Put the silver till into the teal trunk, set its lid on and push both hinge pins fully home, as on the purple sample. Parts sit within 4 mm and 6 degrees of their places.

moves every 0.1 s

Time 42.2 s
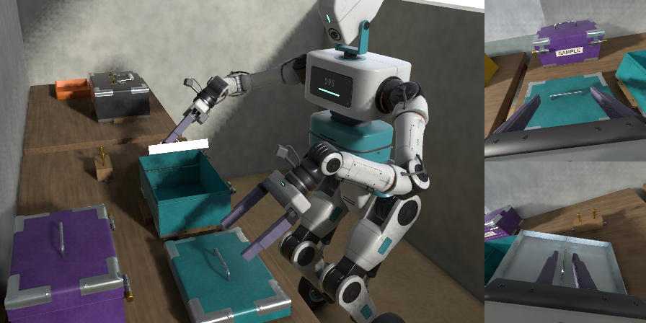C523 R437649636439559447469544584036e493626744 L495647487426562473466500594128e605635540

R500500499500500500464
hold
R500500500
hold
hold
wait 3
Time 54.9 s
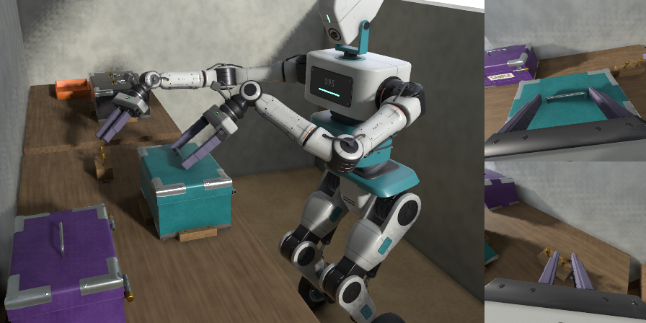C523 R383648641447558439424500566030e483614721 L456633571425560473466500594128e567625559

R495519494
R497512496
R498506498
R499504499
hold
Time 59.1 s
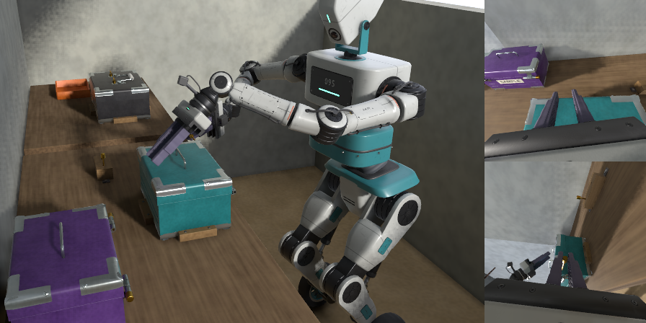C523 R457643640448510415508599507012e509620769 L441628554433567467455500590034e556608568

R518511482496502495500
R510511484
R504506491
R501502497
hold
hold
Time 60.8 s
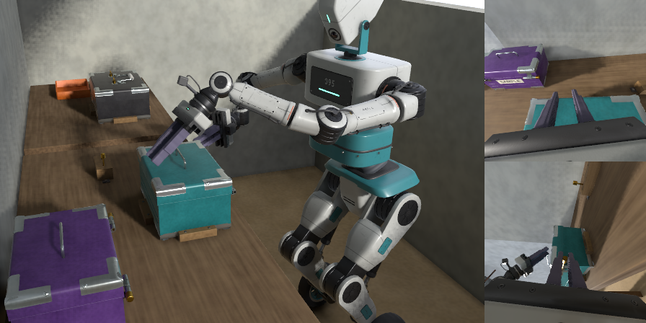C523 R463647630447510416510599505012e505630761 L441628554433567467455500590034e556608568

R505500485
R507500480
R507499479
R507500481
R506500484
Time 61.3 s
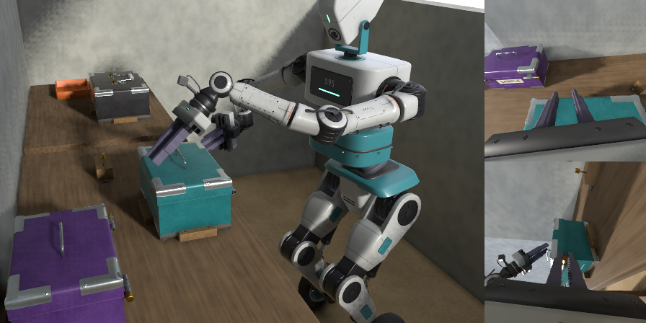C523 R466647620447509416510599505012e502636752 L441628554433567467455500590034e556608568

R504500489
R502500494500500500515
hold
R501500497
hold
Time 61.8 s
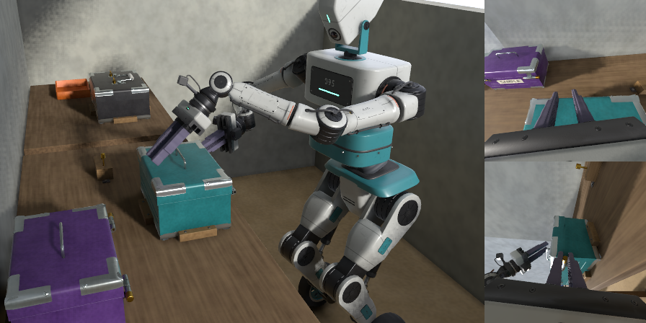C523 R467647617447510416510599505018e501638749 L441628554433567467456500590034e556608568

hold
hold
hold
hold
R501499507
R501499515500500500540
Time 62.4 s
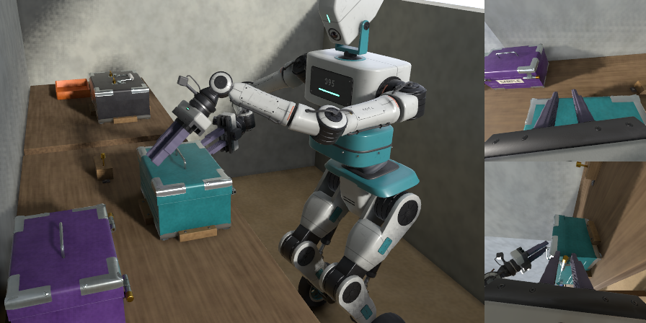C523 R468647618447510416510599505027e501638750 L441628554433567467455500590034e556608568

R502495524500500500540
R503491531500500500540
R504487533500500500540
R503485530500500500540
R502488522500500500528
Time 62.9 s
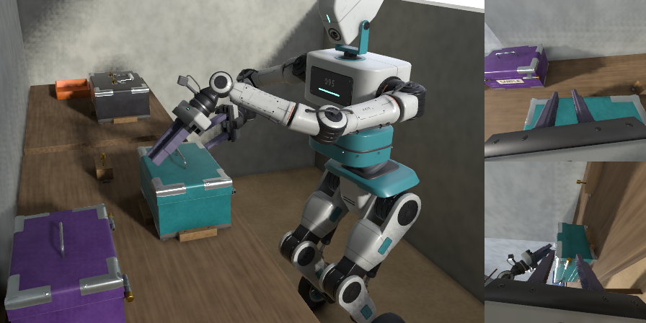C523 R469641633447510416510599505064e507626765 L441628554433567467456500590034e556608568

R501492515
R500496508
hold
hold
hold
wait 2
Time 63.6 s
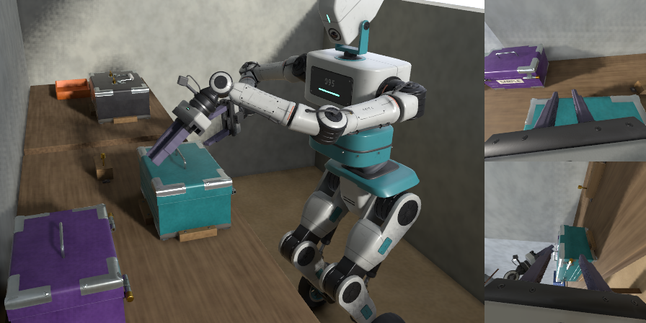C523 R469639638447510416510599505070e509621769 L441628554433567467455500590034e556608568

B501500496
B505500485
B510500469
L498501501 B514499454
R500501501 B518499443
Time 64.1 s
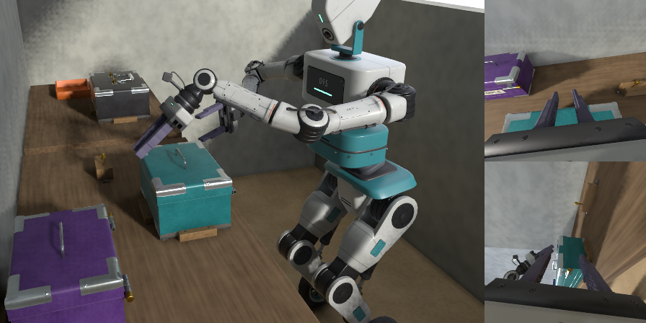C523 R463639650438510422510599504070e515621774 L425628570430567474465500594034e545608571

R500500502 L499499502 B521499435
B522499431
B521499432
B519499437
B517499445
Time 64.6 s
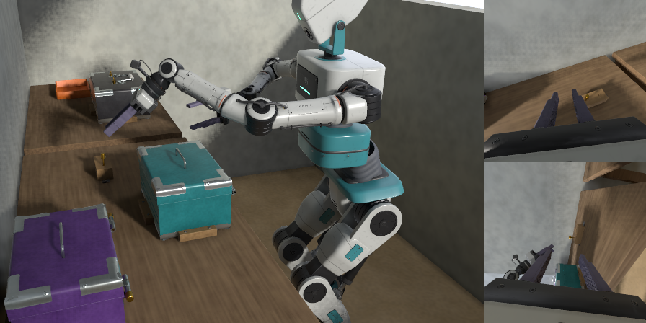C523 R452639680421510440511599502070e534620788 L396628612426567492490500599034e512607584

B513499457
R500500499 L501500499 B509499472
B504500488
R500500498 L501500497
hold
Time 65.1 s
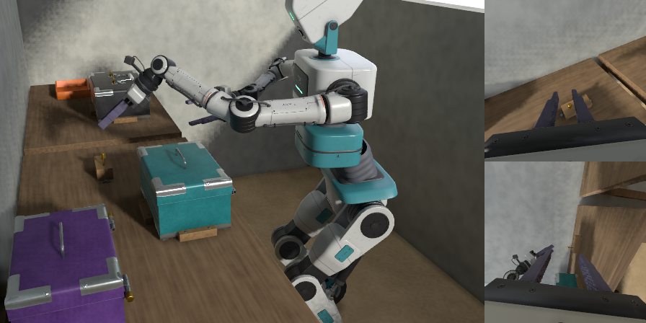C523 R451639689417510445511599501070e541621792 L390628625425567497497500600034e501608590

L500500500
hold
hold
hold
L500508501500500500496
L499519502
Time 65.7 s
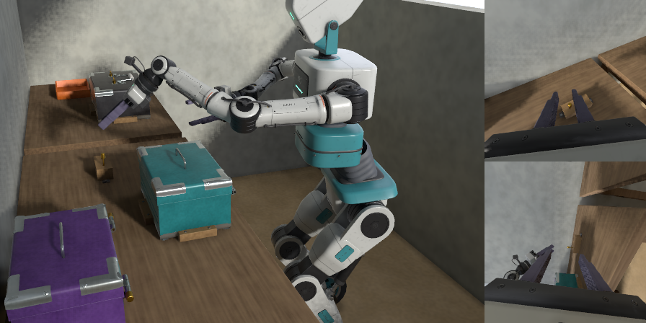C523 R451639689417510445511599501070e541621791 L390629625425567497497500600034e501608590

L497532503
L496540504500501500500
L493541503500501501500
L491538501e501510504
L492528501e500504505
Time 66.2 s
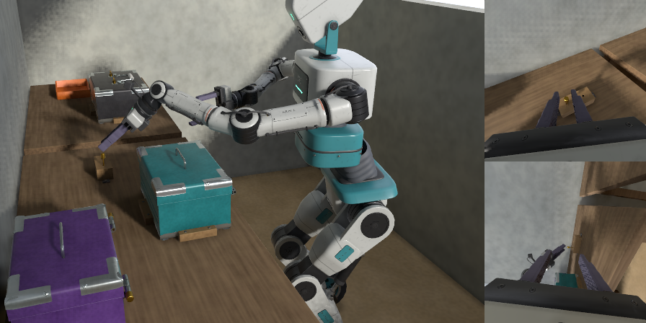C523 R451639689417510445511599501070e541621792 L387649626425566498498500600030e502617591

L494517500
L497509500
L499504500
hold
hold
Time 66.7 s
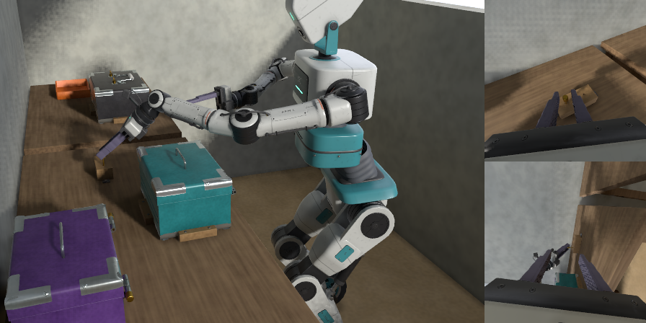C523 R451639689417510445511599501070e541621792 L385654626425566498498500600030e502618593

L500500500500500500470
hold
hold
hold
hold
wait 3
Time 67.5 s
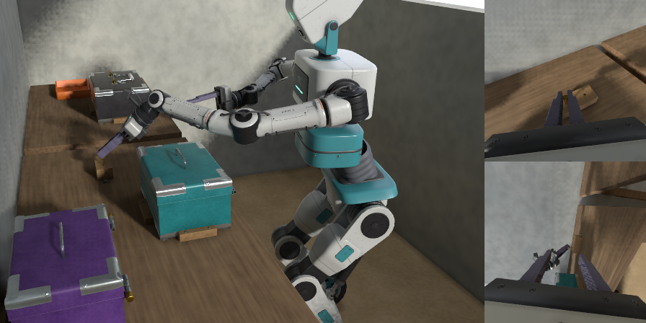C523 R451639689417510445511599501070e541621792 L385654626425566498497500600012e502618593

L500491500
L500479500
L500463500
L501453500501500500500
L507449496504500498500
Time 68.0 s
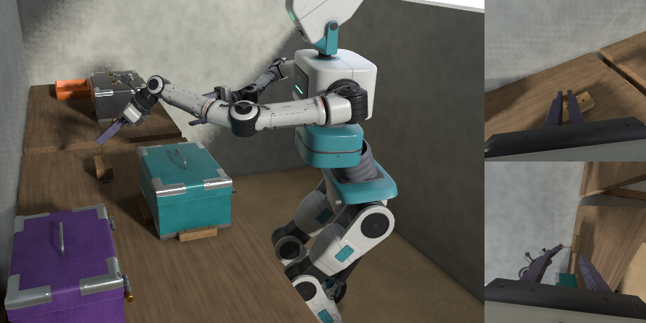C523 R451639689417510445511599501070e541621792 L386640626425566498498500600012e501611592

L515450492508500497500
L523455486513500496500
L529461482516499495500
L534468477518499495500
L536474473518499496500
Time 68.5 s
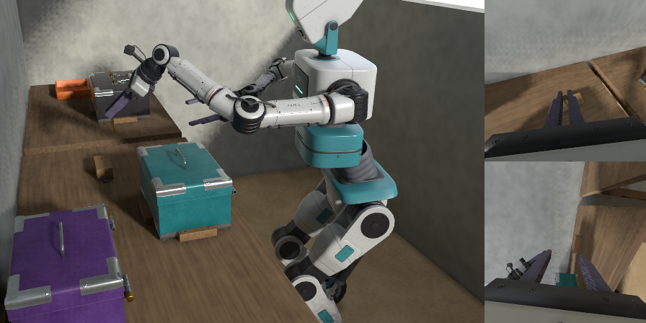C523 R451639689417510445511599501070e541621792 L399617619429569514496476597012e504605576

L537483467518498498500
L537490464518497499500
L537498462517497500500
L536502461516497500500e534530460
L536504461516497500500e538528463
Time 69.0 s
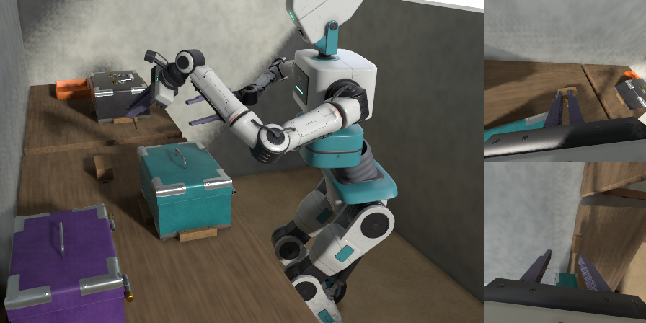C523 R451639689417510445511599501070e541621792 L419611599428562532492446584012e519617551

L535504461515497501500
L535503460515497501500
L535503460516497501500
L536503460516496501500
L536504460516496501500
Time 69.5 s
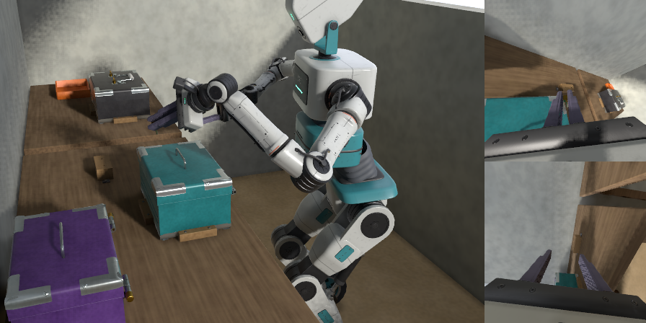C523 R451639689417510445511599501070e541621792 L439613578424548544489424564012e546628533

L535503461515497501500e556508482
L533502462515497501500e552507488
L533502462515497501500e547511495
L533502461514496501500e538520503
L534502460515496501500
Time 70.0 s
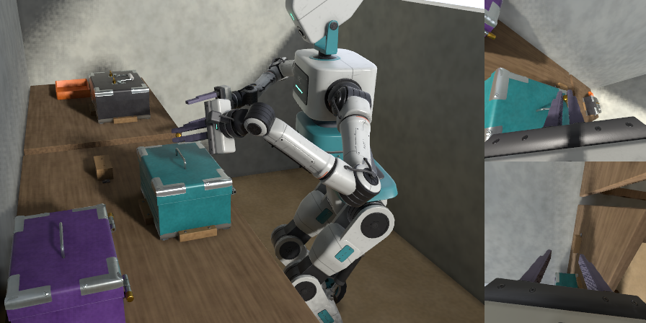C523 R451639689417510445511599501070e541621792 L458613558420533551488409540012e573635529

L534503459515496501500
L535507459515496501500
L536511460514496501500
L537517462513495501500
L536522465512494500500
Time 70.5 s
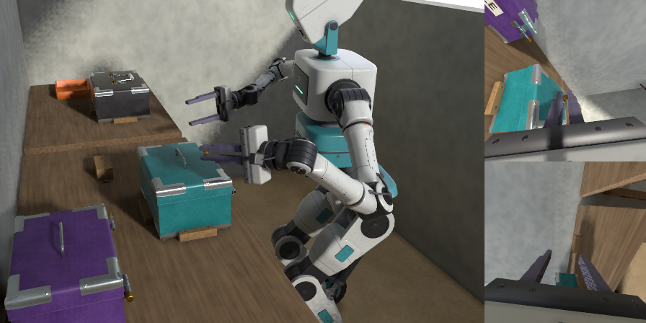C523 R451639689417510445511599501070e541621792 L478617537415516551490402514012e584650538

L535528469509494500500
L535534473507494499500
L534538475507493499500
L532539477506493499500
L526539487505494499500
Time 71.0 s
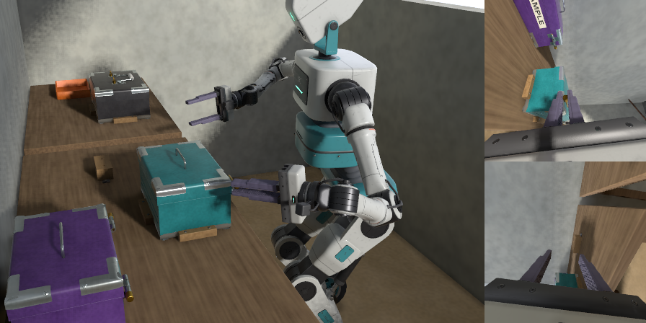C523 R451639689417510445511599501070e541621792 L496634523410510542489401499012e595661550

L518536498503495499500e511517527
L508528507502497500500
L499518512
L497509510
hold
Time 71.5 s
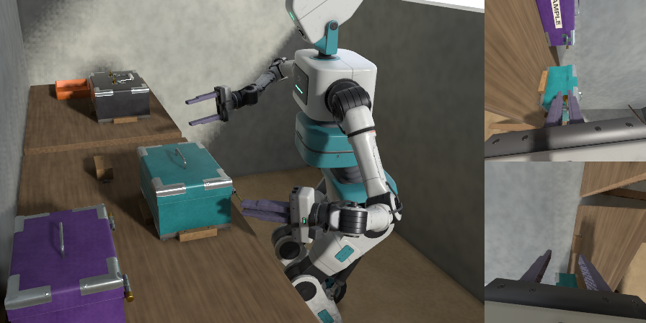C523 R451639689417510445511599501070e541621792 L500647525408508538489401495012e598667561

hold
hold
L498500503500501499500
L497500506
L497500507
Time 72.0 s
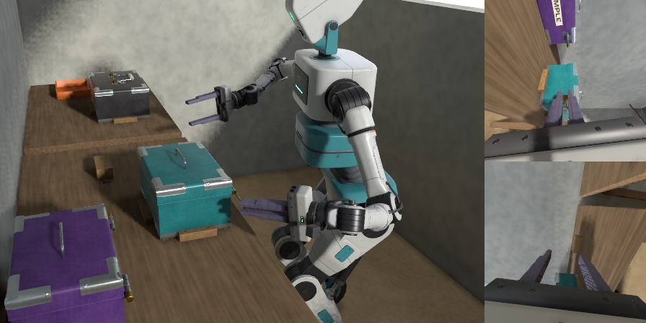C523 R451639689417510445511599501070e541621792 L500647527408509539488401495012e599667561

L498500507
L498500506
L498499506
hold
hold
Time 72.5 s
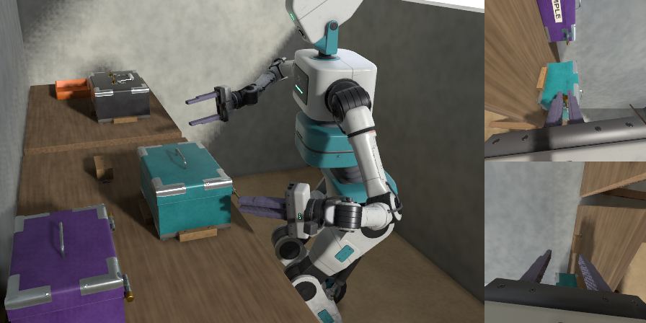C523 R451639689417510445511599501070e541621792 L499647530408509539488401495012e599668562

L500500500
hold
L499500501
L497500507
L495500515
L494500519
L493500520
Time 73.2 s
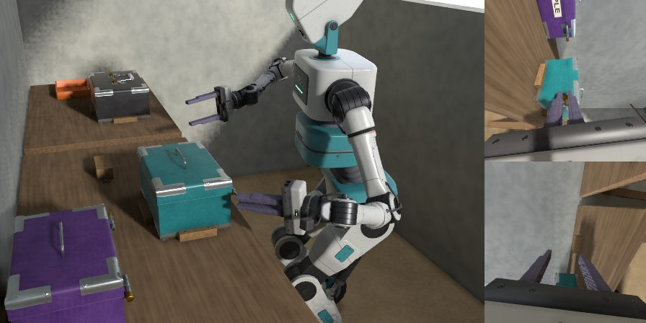C523 R451639689417510445511599501070e541621792 L497647535408509538488401495012e600669565

L493500519
L494500517
L496500511
L498500506500500500516
hold
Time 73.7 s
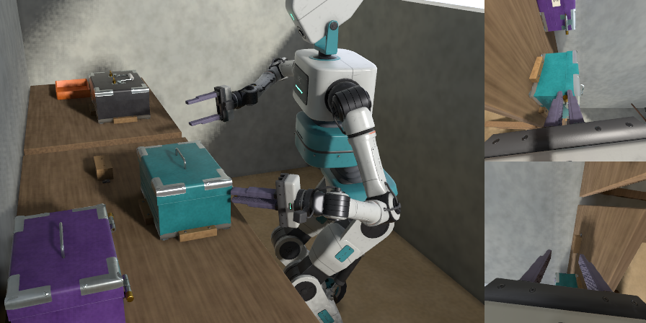C523 R451639689417510445511599501070e541621792 L494647542408509538488401495012e600671569

hold
L500500502500501500500
hold
L500500500
hold
hold
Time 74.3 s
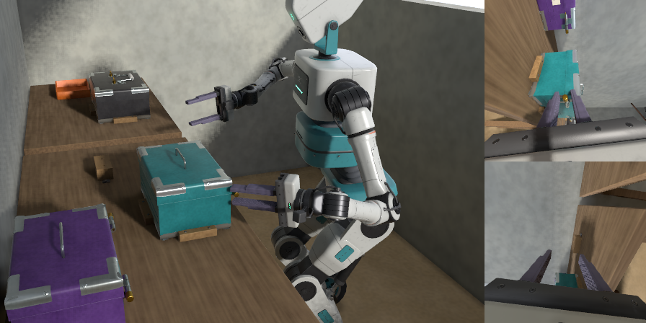C523 R451639689417510445511599501070e541621792 L494647543408509539488401495028e600671569

L505500495
L510499489500500500540
L517495483500500500540e502496494
L521491478500500500540
L523487476500500500540
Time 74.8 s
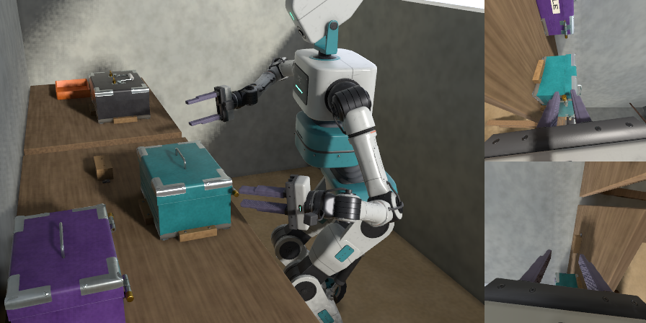C523 R451639689417510445511599501070e541621791 L501645536408509539488401495036e602669567

L521485478500500500534
L516488484
L510493489
L505496494
hold
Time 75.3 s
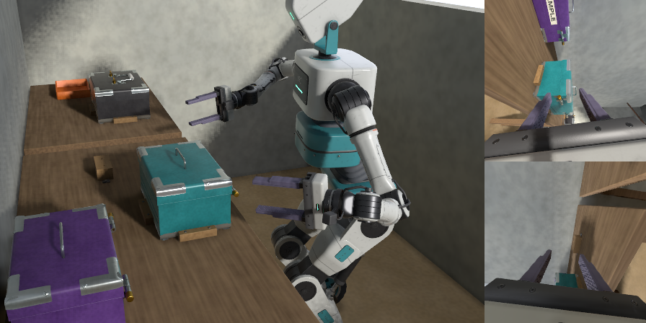C523 R451639689417510445511599501070e541621791 L508640528408509539488401495070e604665561

hold
hold
hold
hold
hold
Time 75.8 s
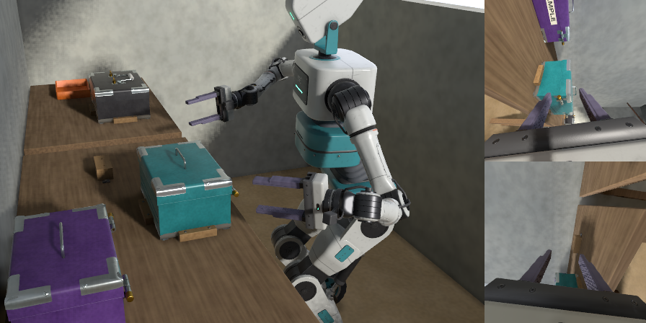C523 R451639689417510445511599501070e541621791 L508640528408509539488401495070e604665561

hold
hold
hold
hold
hold
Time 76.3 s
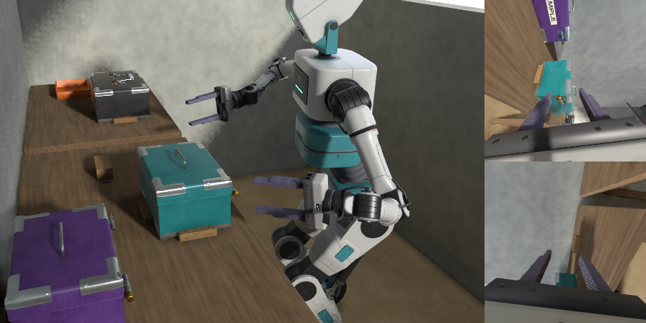C523 R451639689417510445511599501070e541621791 L508640528408509539488401495070e604665561

done
